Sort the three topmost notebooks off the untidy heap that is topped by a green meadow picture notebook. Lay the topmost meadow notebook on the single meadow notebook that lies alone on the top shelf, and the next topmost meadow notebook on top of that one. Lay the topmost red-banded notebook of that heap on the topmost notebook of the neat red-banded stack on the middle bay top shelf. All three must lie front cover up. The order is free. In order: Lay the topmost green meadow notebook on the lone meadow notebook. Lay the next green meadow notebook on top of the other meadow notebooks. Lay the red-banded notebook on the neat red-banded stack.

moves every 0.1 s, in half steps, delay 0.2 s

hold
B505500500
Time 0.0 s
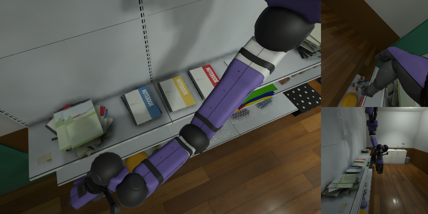C561 R437656252500600500407500462093t515490622i521603619m504605623r487605619l472601598e520633294

B518500500
B532500500
B538500500
B531500500
hold
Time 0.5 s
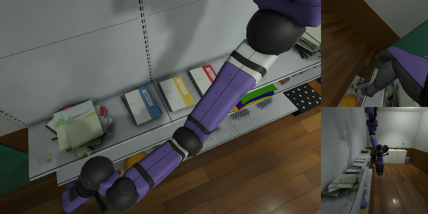C561 R429656249500600499407499462093t515490622i521603619m504605623r487605619l472601598e515633292

hold
hold
hold
hold
hold
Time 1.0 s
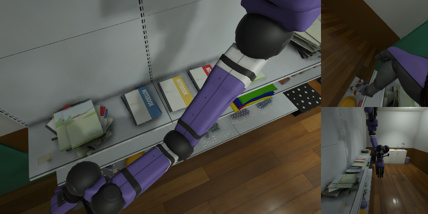C561 R424656247500600500407500462093t515490622i521603619m504605623r487605619l472601598e507633289

hold
R494500515497506503500t500505500i500496501m500495500r500495500l500497502
R486500533493514506500t500512500i500489503m500488500r500488500l500492504
R478500558492524510500t500512500m500488500r500489500l500491504
R474500569488532513500t500511500m500488500r500490500l501492504
R470500579486534514500t500511500i500490501m500488500r500489500l501494502
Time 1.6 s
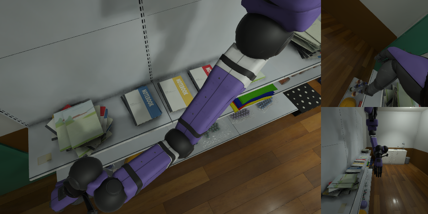C561 R422656251497600497405496468083t515498622i521596621m504597623r488597620l472596601e508635291

R469502580486534514500t500510500i500483501m500488500r500489500l500494502
R467500580486536514500t500508500i500483501m500488500r500490500l500493502
R468500578486536514500t500506500i500487500m500488500r500489500
R468500578486534514500t500505500i500488500m500488500r500488500l500495502
R468500578488534514500t500505500i500488500m500487500r500487500l500495501
